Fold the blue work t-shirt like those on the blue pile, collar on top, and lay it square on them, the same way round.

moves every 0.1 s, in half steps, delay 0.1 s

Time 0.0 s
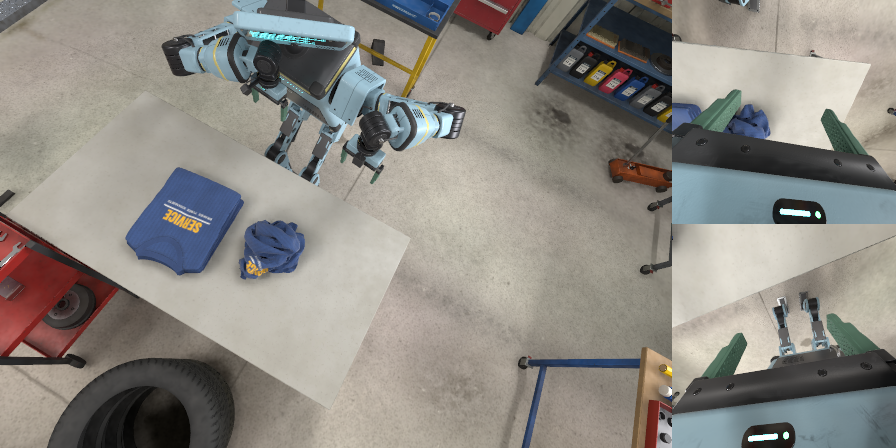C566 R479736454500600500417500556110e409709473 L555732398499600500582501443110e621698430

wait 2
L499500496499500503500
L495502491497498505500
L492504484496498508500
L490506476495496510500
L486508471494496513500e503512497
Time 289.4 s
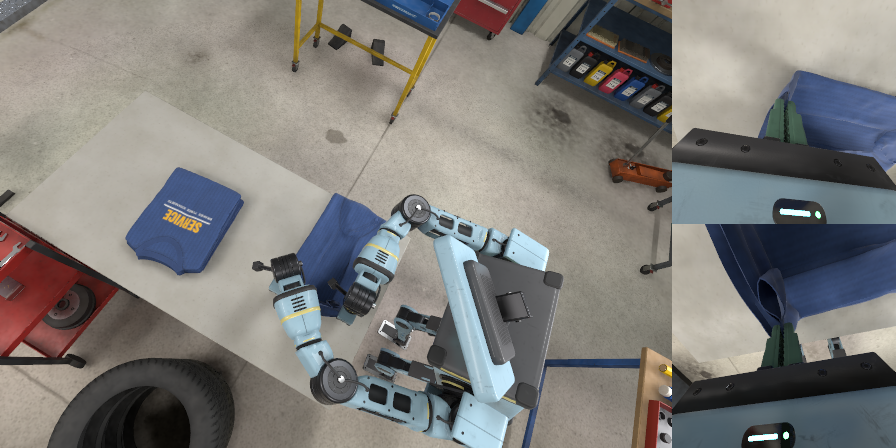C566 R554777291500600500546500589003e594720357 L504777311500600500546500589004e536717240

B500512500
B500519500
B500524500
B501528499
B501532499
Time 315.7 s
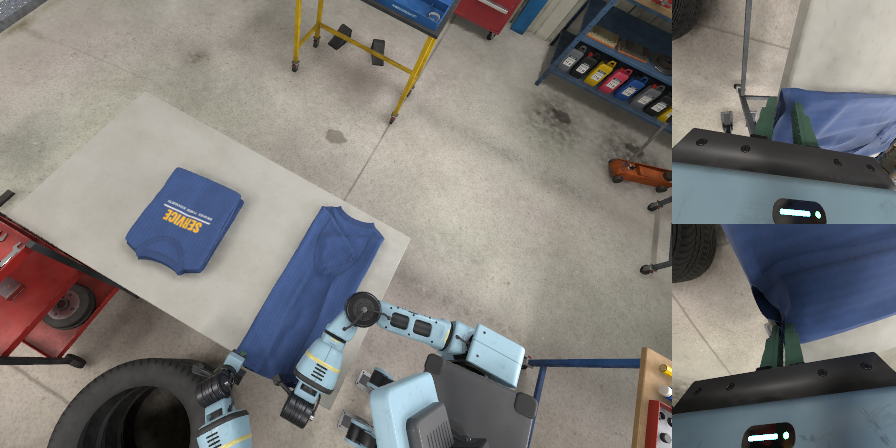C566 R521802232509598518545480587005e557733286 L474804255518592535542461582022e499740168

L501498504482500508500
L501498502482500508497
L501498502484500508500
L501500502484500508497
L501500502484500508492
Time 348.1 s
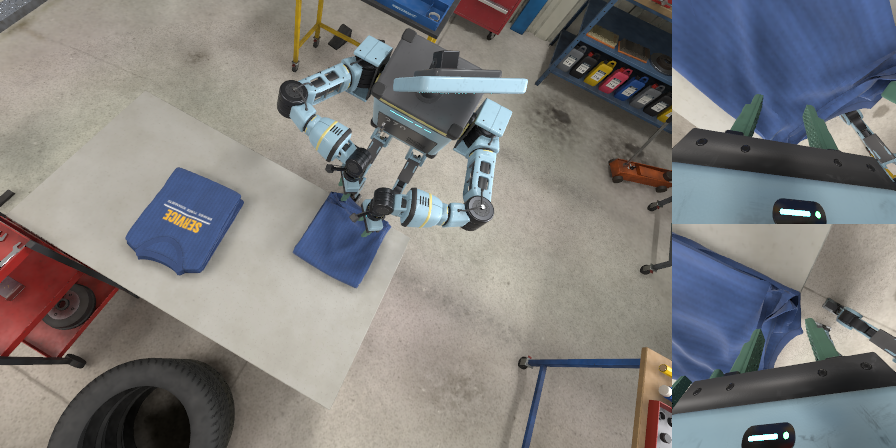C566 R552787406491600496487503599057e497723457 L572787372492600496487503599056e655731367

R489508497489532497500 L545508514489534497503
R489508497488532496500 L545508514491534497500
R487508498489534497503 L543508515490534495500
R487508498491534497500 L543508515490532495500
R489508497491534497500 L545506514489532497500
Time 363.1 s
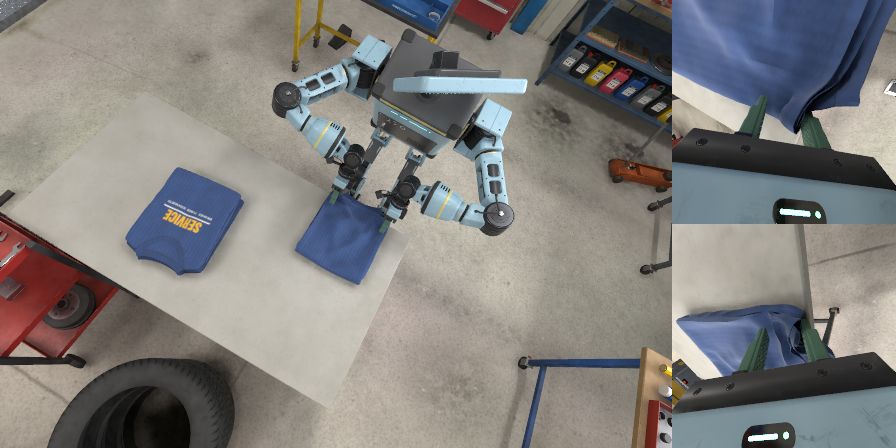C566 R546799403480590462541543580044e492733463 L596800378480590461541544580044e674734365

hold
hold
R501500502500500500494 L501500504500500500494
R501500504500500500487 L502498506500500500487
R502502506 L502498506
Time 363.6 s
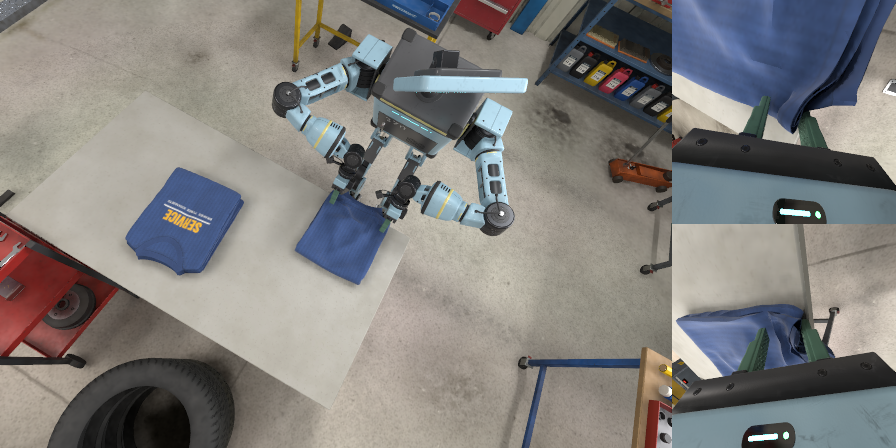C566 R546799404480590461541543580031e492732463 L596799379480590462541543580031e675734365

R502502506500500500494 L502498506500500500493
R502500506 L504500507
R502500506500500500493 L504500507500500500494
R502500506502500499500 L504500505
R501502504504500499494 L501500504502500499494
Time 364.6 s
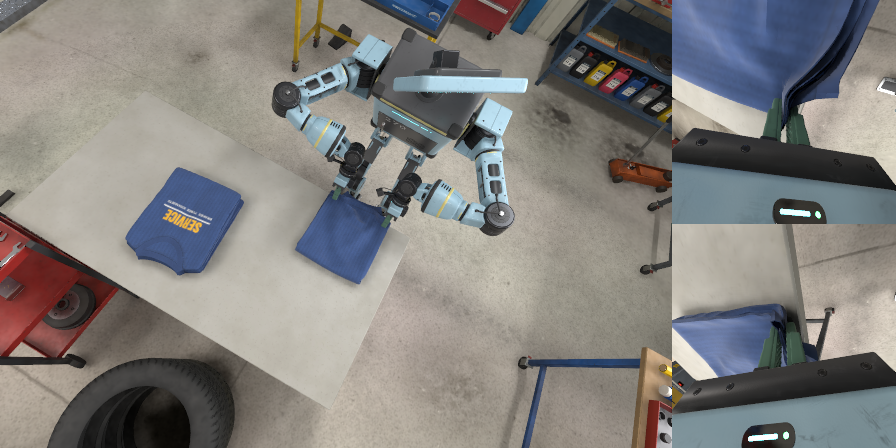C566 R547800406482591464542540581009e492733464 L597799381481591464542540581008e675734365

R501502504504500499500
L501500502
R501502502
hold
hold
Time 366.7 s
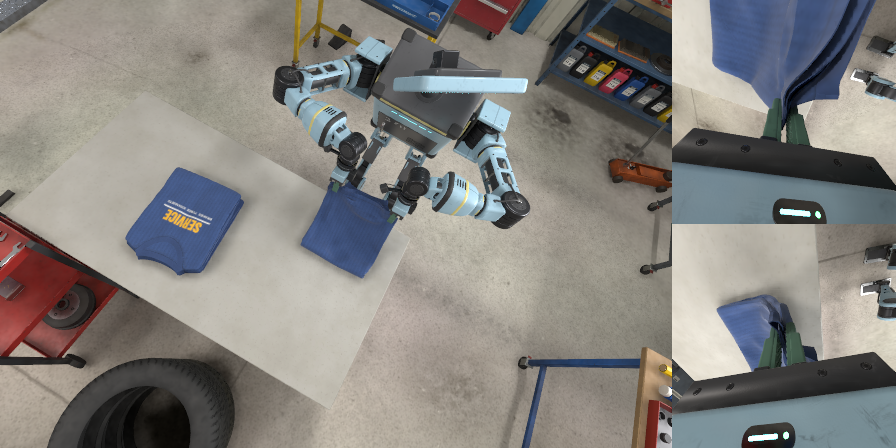C566 R543766398490598481544521587008e494715463 L593766372490598481545522587008e675716366

hold
hold
hold
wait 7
R500496500 L500496500
R499478498 L499478498502500499500
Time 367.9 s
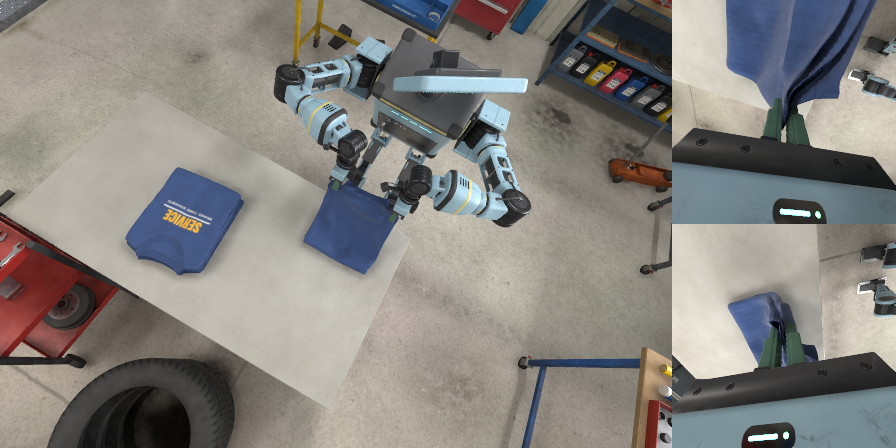C566 R542762397491598483545519587008e494713463 L593762371491598482545520587008e674715366

R497458497 L498458494
R496448495502500499500 L500448494
R496446495e509468501 L501446496502500499500
R496448495 L501446496
R495448497 L498446494e492468509
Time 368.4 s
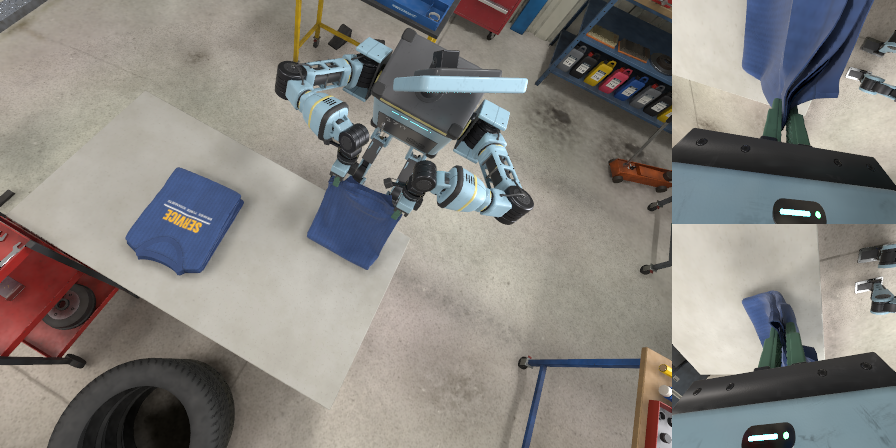C566 R542751396492598483545518588008e496708463 L592752370491598484545519588008e673710367

R495448497502500499500 L498448494
R495448497 L498448494
R497454497 L501454496502500499500
R499462498 L502462499
R500466500 L500466500
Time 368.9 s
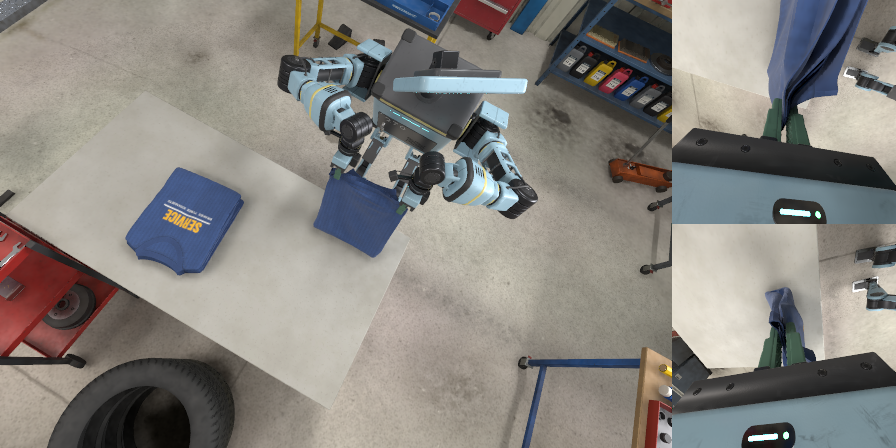C566 R540738395492598484545518588008e498702463 L592738369492598484545518588008e672704369

R498466501 L500466500
R500466500 L500464500
R500464500 L500464500
R500464500 L502466499
R501466502 L503466501e502470512
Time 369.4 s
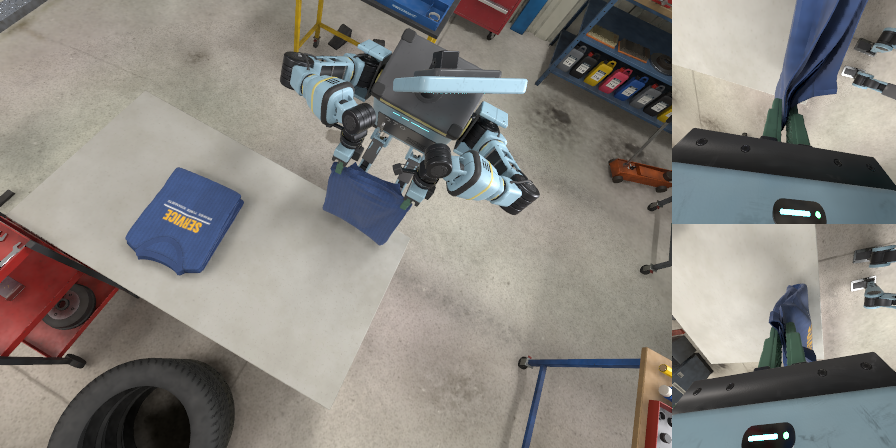C566 R540729395492598484545518588008e500698463 L592729369492598485545517588008e670699370

R502468506 L501466504e506460517
R503468509 L503468509e505468515
R504470511 L506470511
R506470511 L506468511
R505468509 L506468511
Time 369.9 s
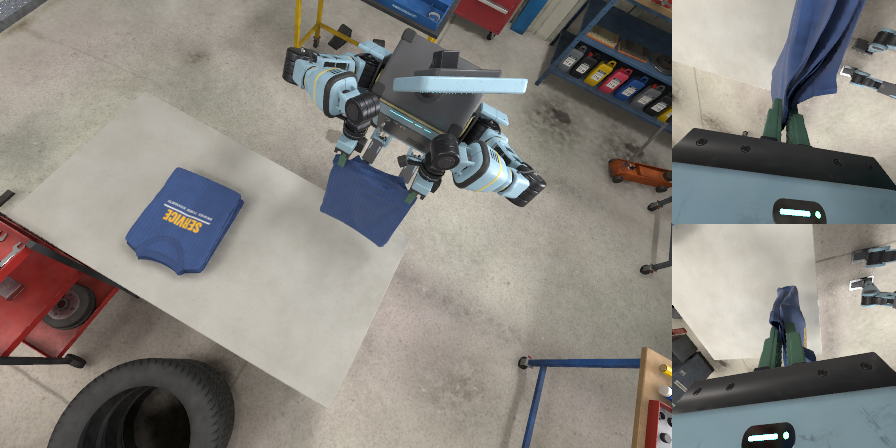C566 R541720397492598484545518588008e502694463 L593720370492598485544517588008e671692374

R505470509 L506470511
R506470511 L506470511
R506472511 L505472509500502500500
R503482508 L504482505
L501494502500500500500
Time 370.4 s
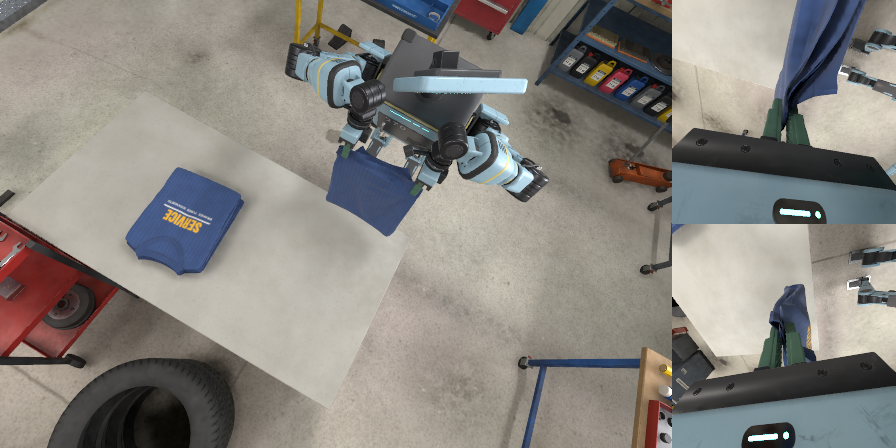C566 R543711400492598484545518588008e504690464 L595711373492598485545518588008e670688376

hold
L500500500
hold
hold
R500498500
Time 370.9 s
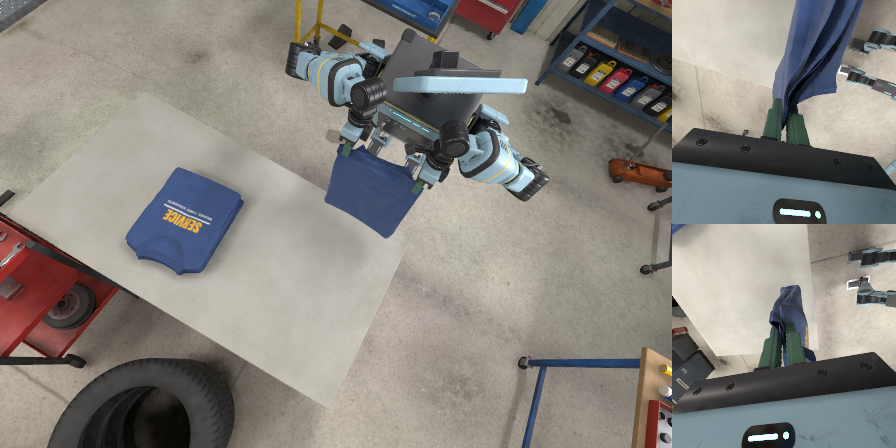C566 R543711400492598484545518588008e504690464 L595711373492598485545518588008e670688376

hold
hold
hold
hold
R508498518498500501500e496490514 L510498518498500501500
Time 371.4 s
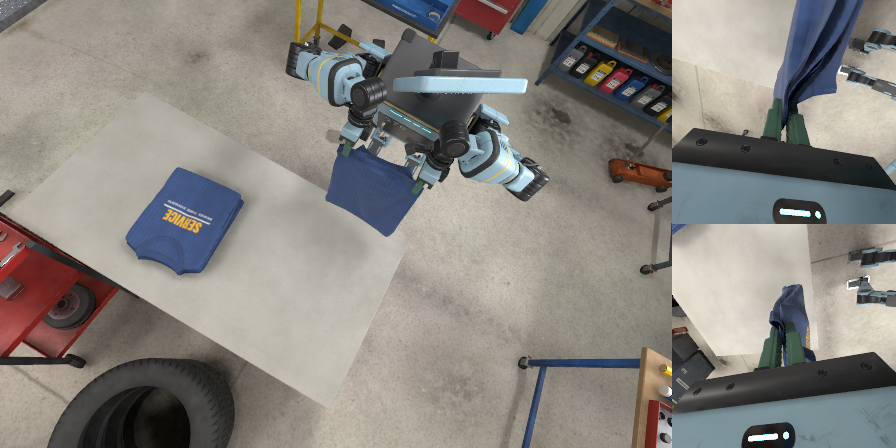C566 R543711400492598484545518588008e504690464 L595711373492598484545518588008e670688376

R517498537497502503500 L518496536496502501500
R522496547497502503500 L522494545494502502500
R524496547496502501500 L521496544496502501500
R521496544496502501500 L520498542497502503500
R521498544497500503500 L520498542e522488508
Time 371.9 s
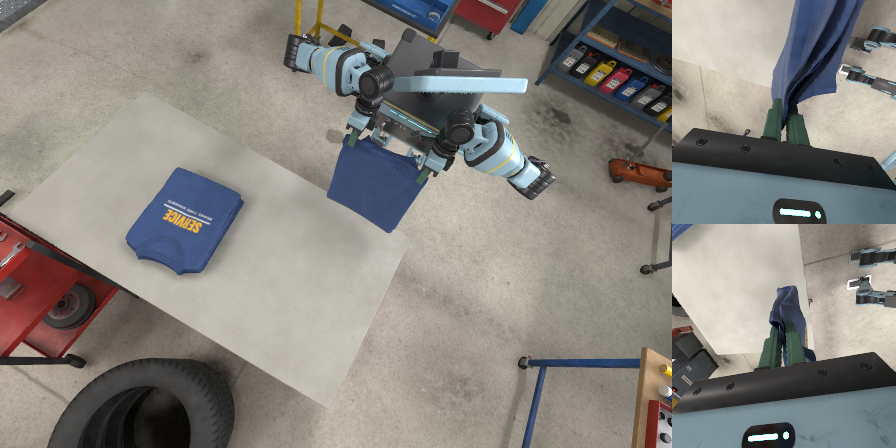C566 R548710411490598481546522586008e502687470 L600711384489598481546522586008e676687377

R522498545497500503500 L521498544496502501500
R521498544496502501500 L518498540
R513498525 L511498526498500501500
hold
hold
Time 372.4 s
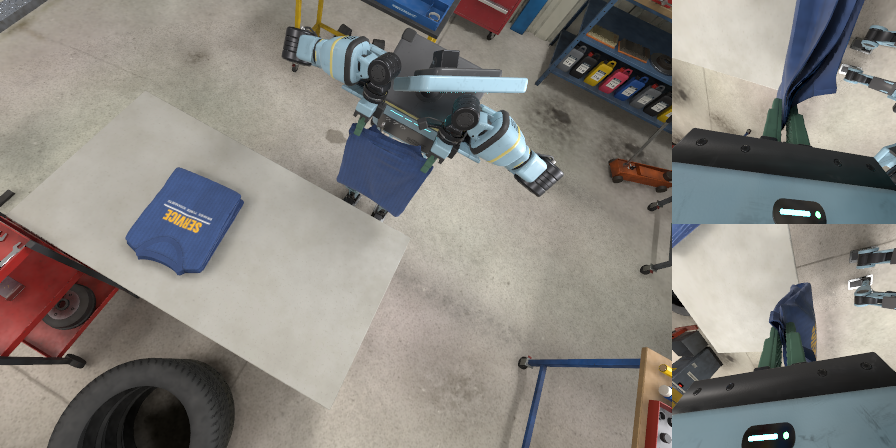C566 R552710419488597478546525585008e501686474 L604710392488597478546525585008e679684378

hold
hold
R501500502
hold
hold
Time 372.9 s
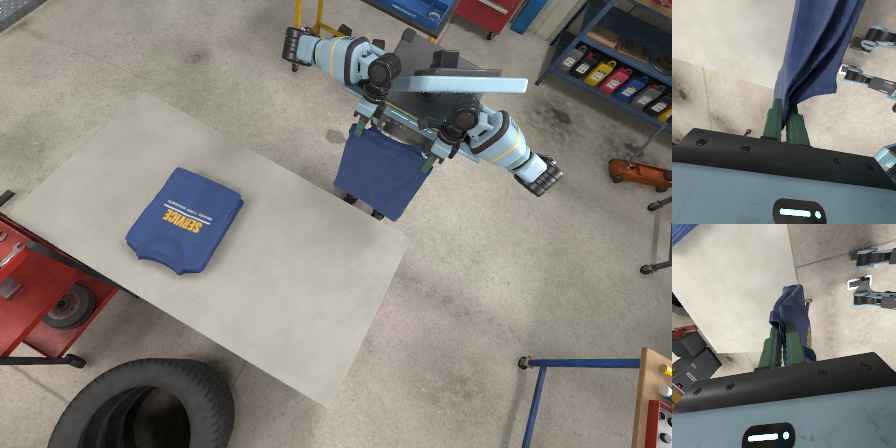C566 R552710419488597479546524585008e501686474 L604710391488597478546525585008e679684378

hold
hold
B500498501
B501495501
B502492501
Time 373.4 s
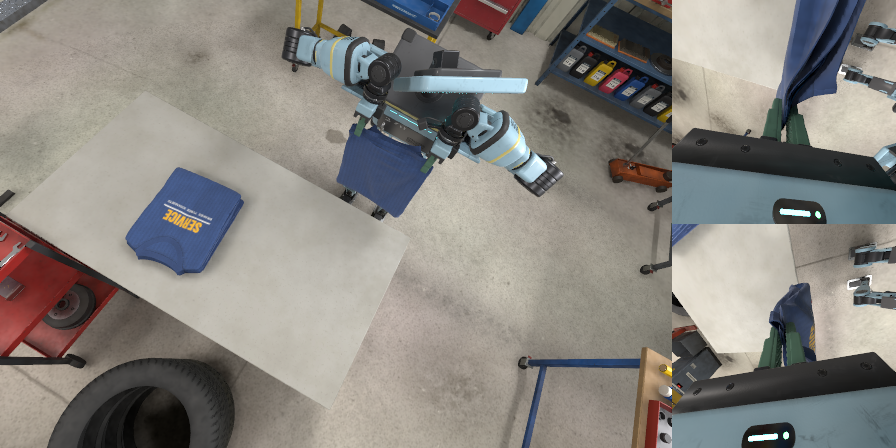C566 R552710419488597479546524585008e500686474 L603710391488597478546525585008e678684378

R496500501 B502489501
B502486501
B503484502
B503481502
B504479503
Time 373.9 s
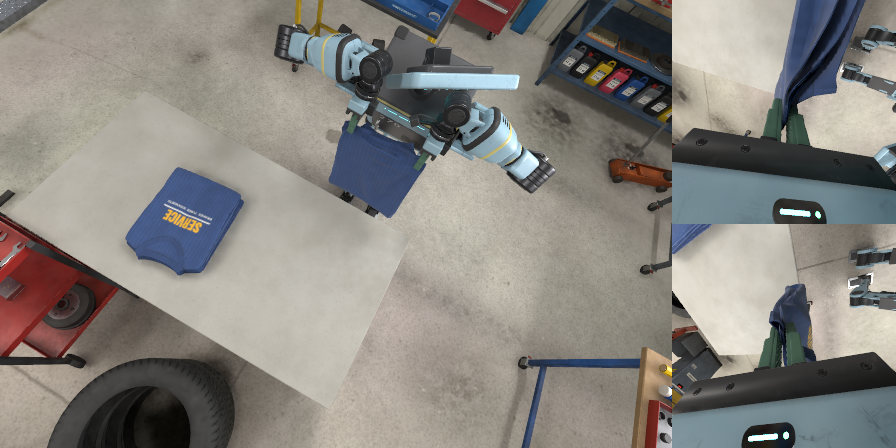C566 R545710421488597478546524586008e494686475 L597710394488597478545525586008e673684381

B504477503
B505474503
B505472503
B505470504
B505468504
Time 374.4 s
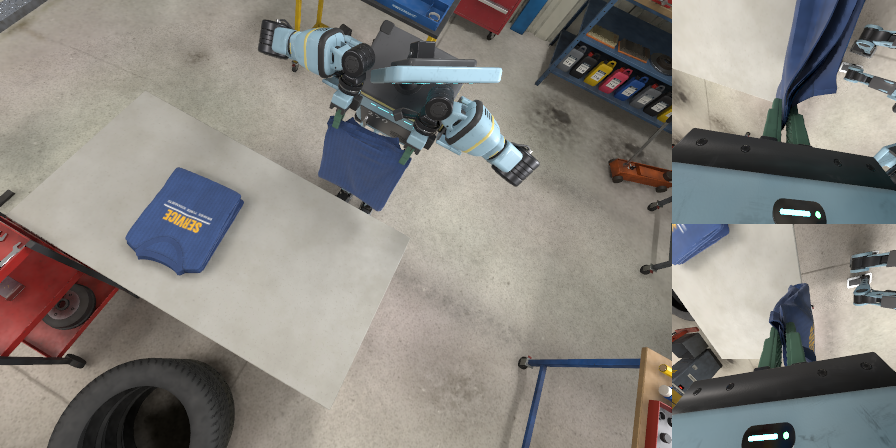C566 R533710424489597478545524586008e482686478 L585710397489597478544525586008e662684385

B506466504
B506465504
B507464505
B507463505
B507462505
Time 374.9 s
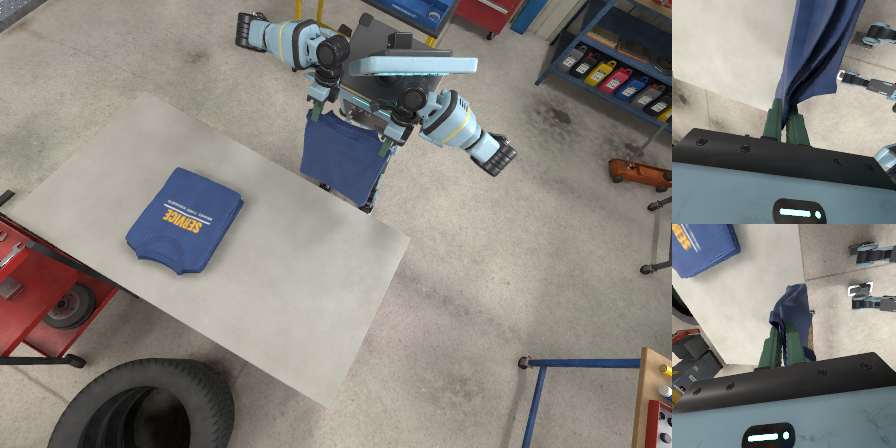C566 R516710428489597478543524587008e465686481 L569710403489597478543525587008e646684392

B507461504
B507460504
B507460505
B507460505
B507460505
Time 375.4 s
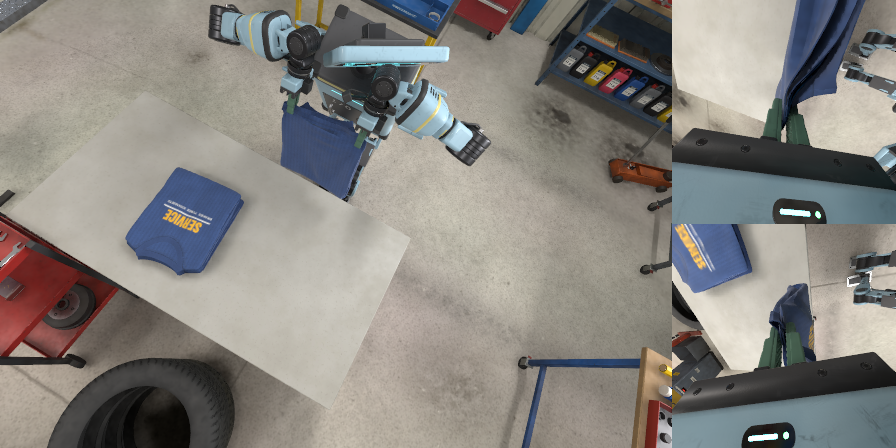C566 R495710434490597478542524588008e441686486 L548710409489597478541525588008e623684400

B507460505
B507460505
B507461505
B507462505
B507463504
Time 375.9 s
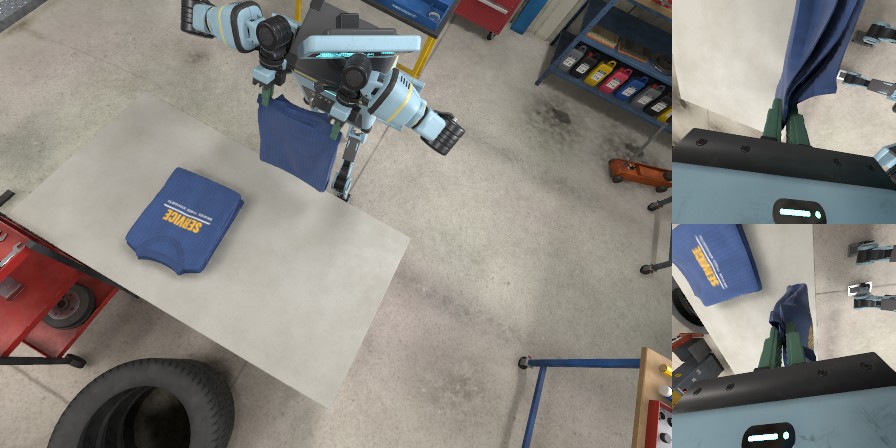C566 R477710438490597478540524588008e424686489 L530710414490597478540525588008e608684406

B506464504
B506466504
B506468504
B505469504
B505471504
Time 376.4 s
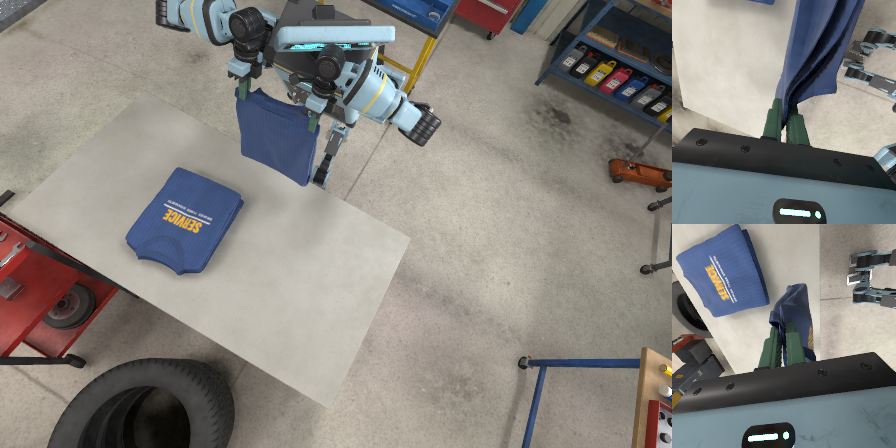C566 R460710441490597478539524589008e406686491 L514710418490597477538525589008e591684411

B505473503
B504476503
B504478503
B504480502
B503483502
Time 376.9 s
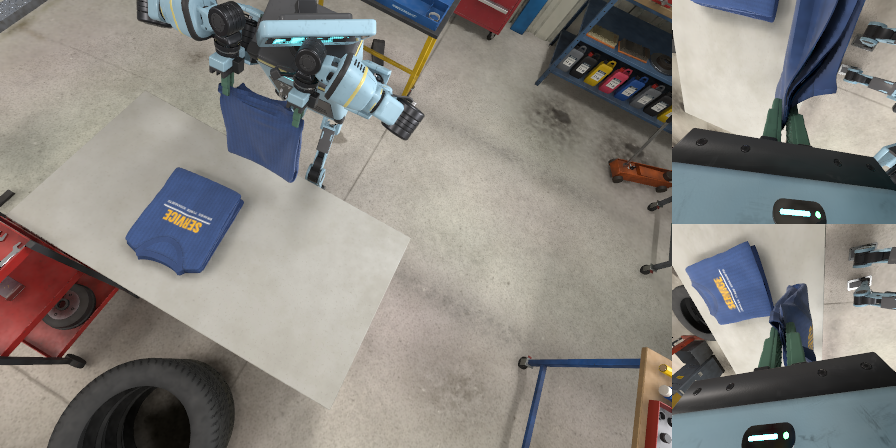C566 R448710444491597477538524589008e393686493 L502710421490597477537525589008e579684415

B502486502
B502488502
B502491501
B501494500
hold
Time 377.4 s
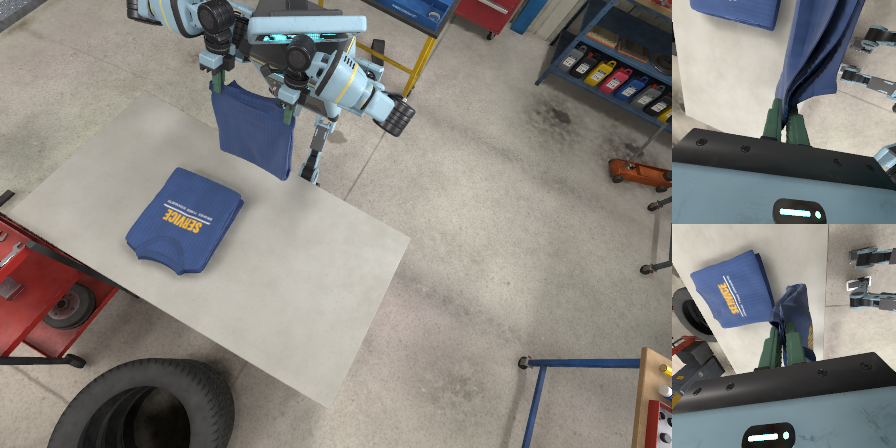C566 R442710445491597477537524590008e385686494 L496710423491597477537525590008e572684417

B502497500
B508493501
L497500499 B517486502
B525479503
B532474503
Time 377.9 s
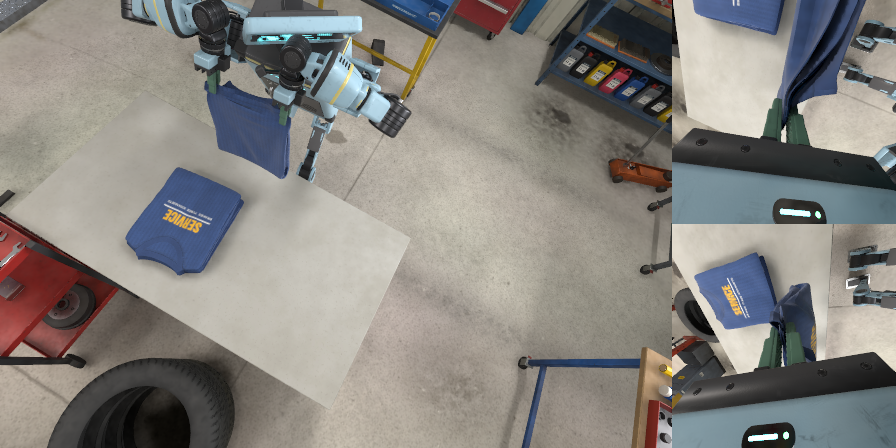C566 R437710442490597477537525590008e381686492 L491710420490597477537525590008e568684416

B537470503
B540467503
B541466504
B540468504
B536471503
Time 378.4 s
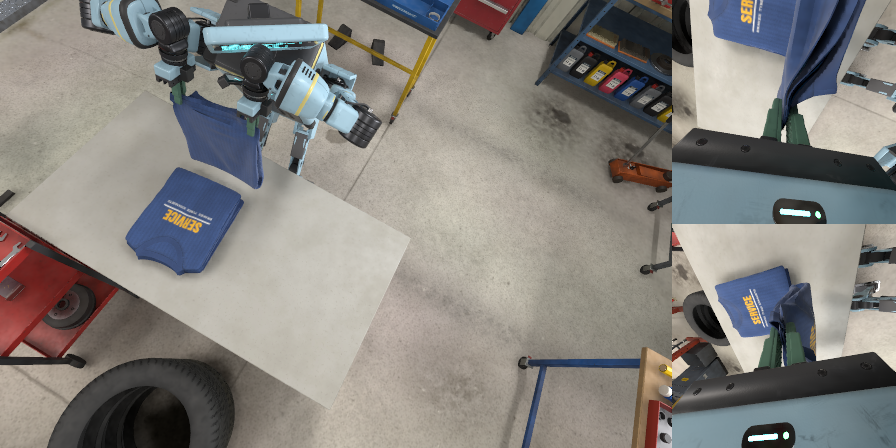C566 R414710428491597477536524590008e359686478 L468710407491597477535525590008e547684404

B530475503
B523480502
B515487501
B507495501
hold
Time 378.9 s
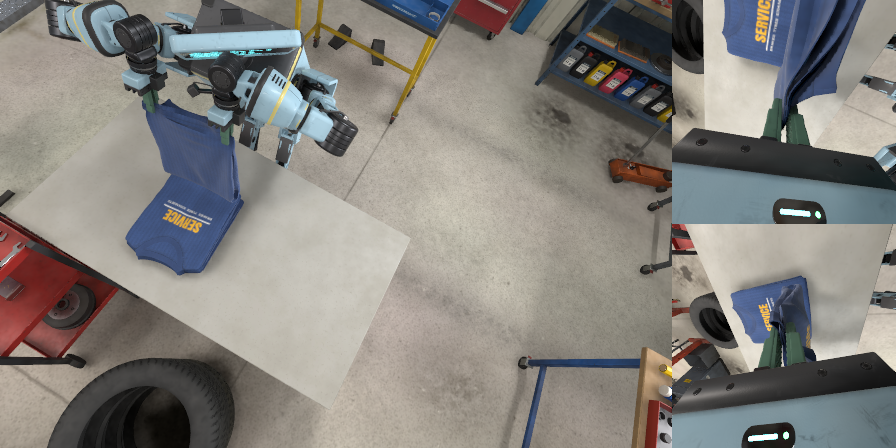C566 R399710419492597477535524590008e342686468 L453710399491597477535524590008e531684396

hold
hold
hold
hold
hold
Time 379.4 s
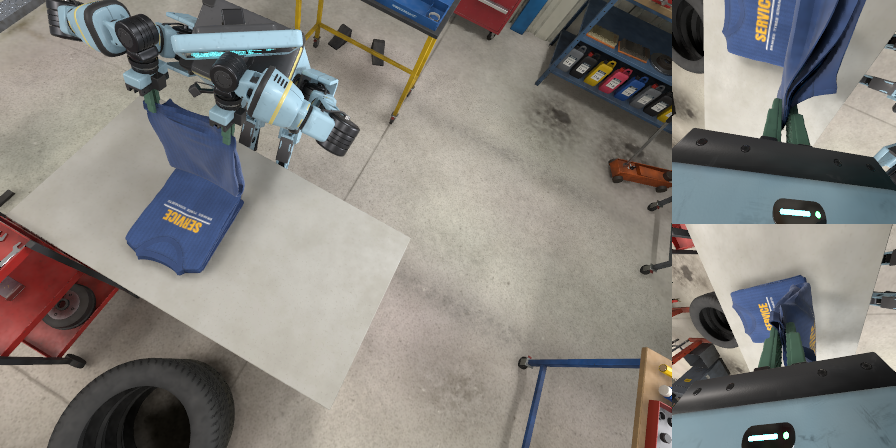C566 R400710420491597477535524590008e342686467 L455710399491597477535525591008e531684396

hold
hold
hold
hold
hold
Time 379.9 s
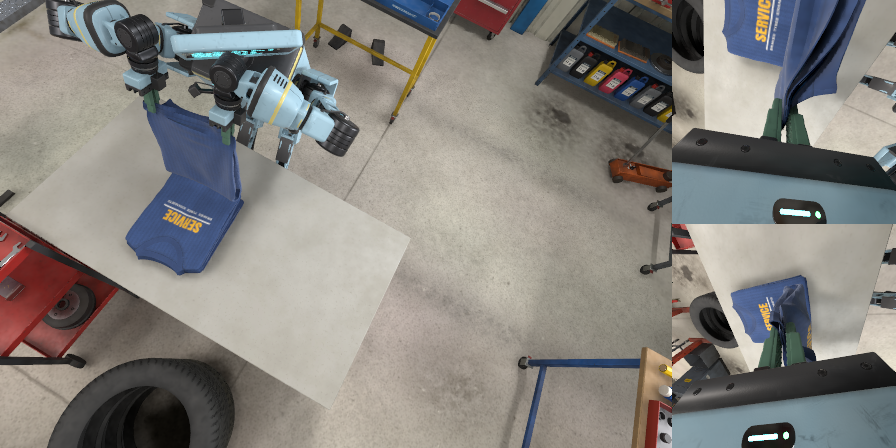C566 R400710419491597477535524590008e342686467 L455710399491597477535525591008e531684396

hold
hold
hold
hold
hold
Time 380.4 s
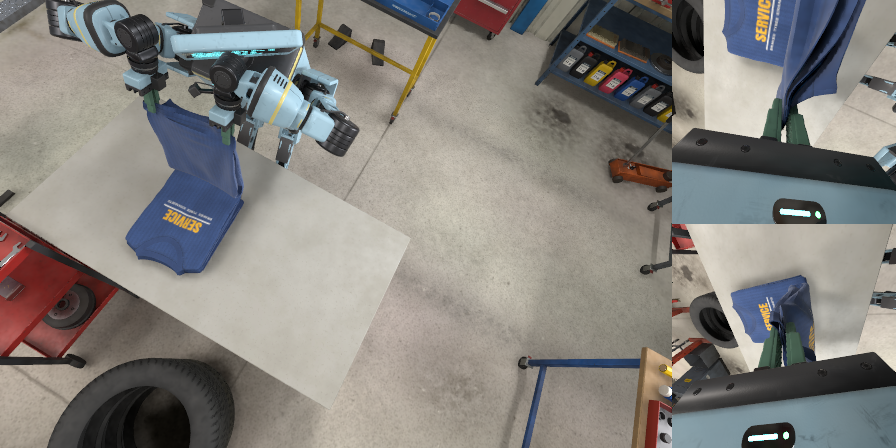C566 R400710419491597477535524590008e342686467 L455710399491597477535525591008e531684396

hold
hold
hold
hold
hold
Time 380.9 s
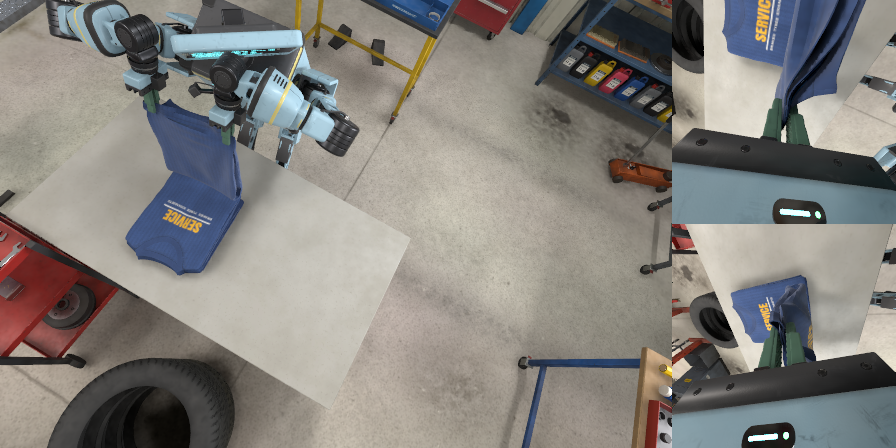C566 R400710419491597477535524590008e342686467 L455710399491597477535525591008e531684396

hold
hold
hold
hold
hold
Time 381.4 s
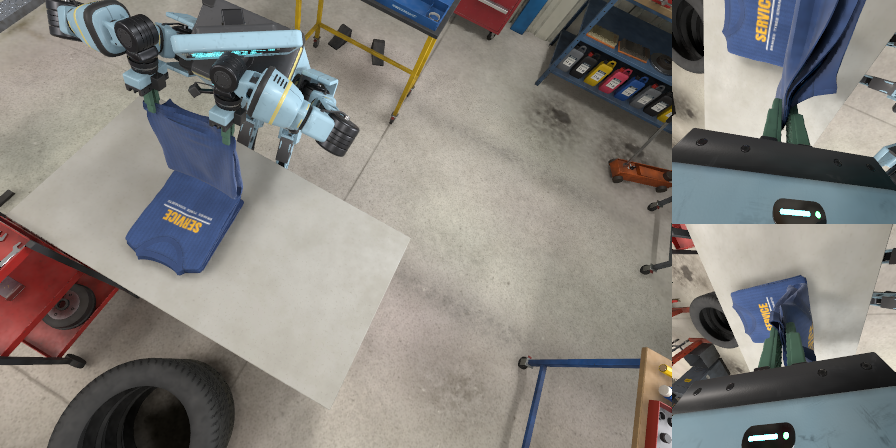C566 R400710419491597477535524590008e342686467 L455710399491597477535525591008e531684396

hold
R500502500 L500502500
R498512501 L498512501
R497522503 L498522501
R497528503 L496526501
R498528501 L496526501
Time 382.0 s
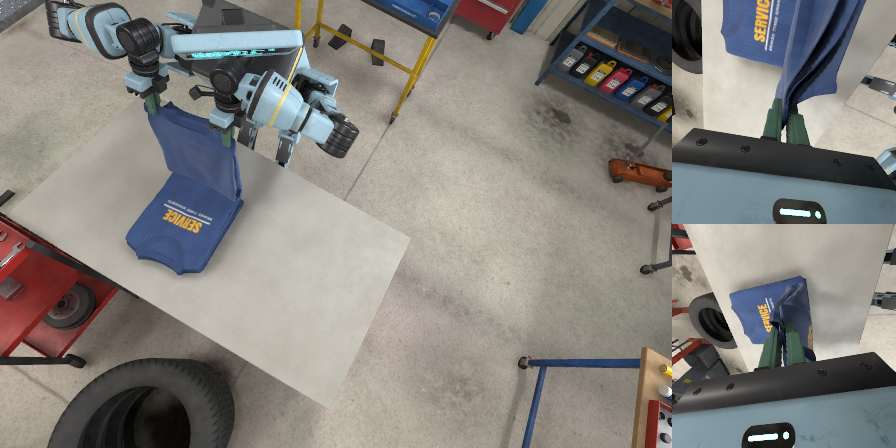C566 R400713420491597477535524590008e341687467 L454713399491597477535525590008e531685395

R497526497 L496526495502500499500
R496524493502500499500 L497524491
R494524489504500499500 L496524489504500499500
R496524487504500499500 L496524487504500499500
R492524475504500499500 L492526475504500499500
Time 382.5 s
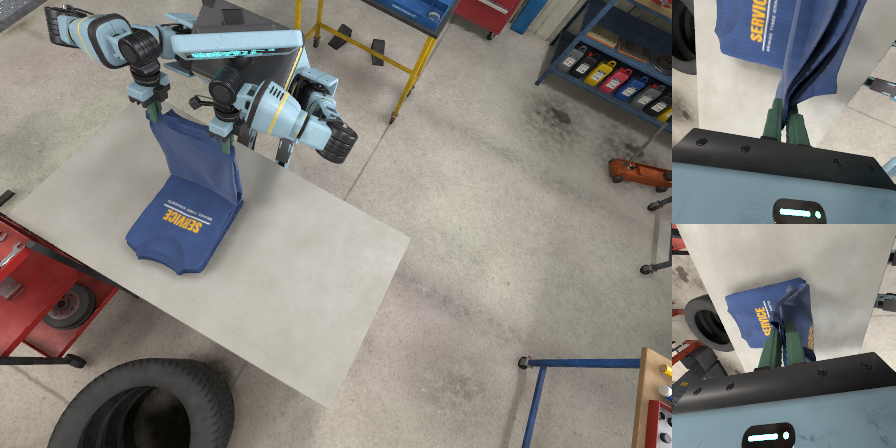C566 R399721418492597479535522591008e339692466 L453721397492598479535522591008e531690392

R487526467 L486526465
R485528461504500499500 L484528459502500499500
R484528459 L483528457502500499500
R484532459502500499500e499516490 L487532460503500497500
R485534461502500499500 L487536460e489516491
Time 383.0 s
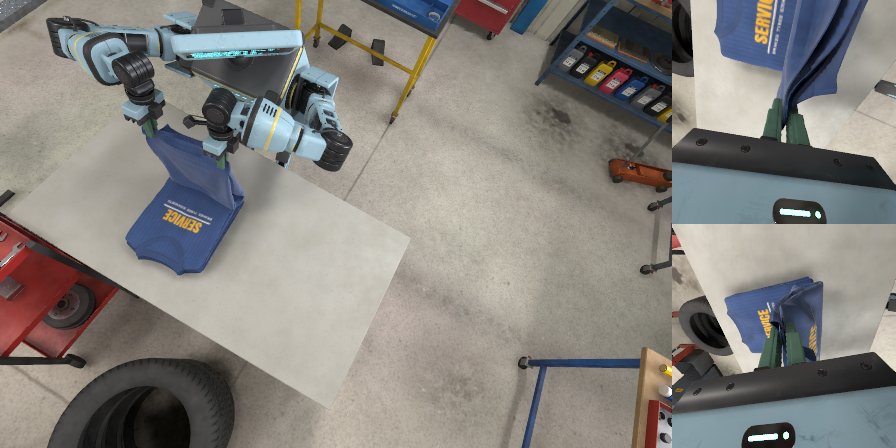C566 R395729407493598482535519591008e339697462 L449729387493598482535519592008e528695389

R485538463504500499500 L485538463502500499500e493516492
R486538465 L485538463502500499500
R485538463502500499500 L487538460502500499500
R485536463502500499500 L487536460502500499500
R485538463504500499500 L487538462504500499500
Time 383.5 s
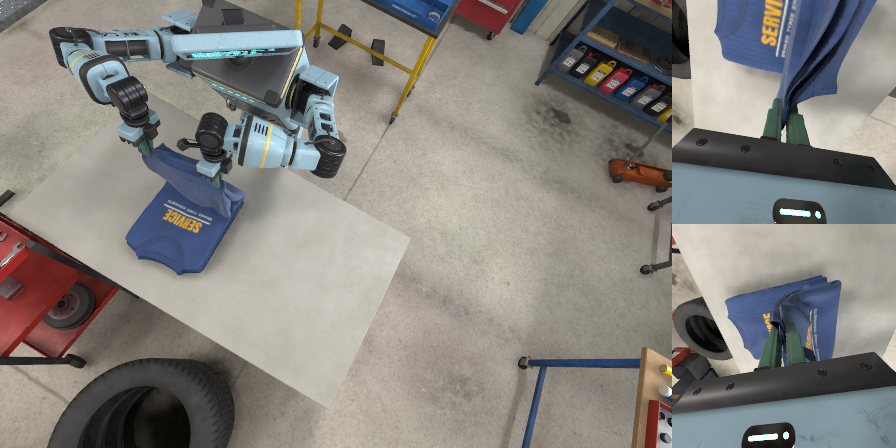C566 R391738398494599484536517592008e339701459 L446738377494599484536517592008e525699387

R485538463 L485538463
R484540459502500499500 L484540459502500499500
R483542457504500499500 L485544456502500499500
R483546457 L485546456502500499500
R483544457501500497500 L483544457502500499500
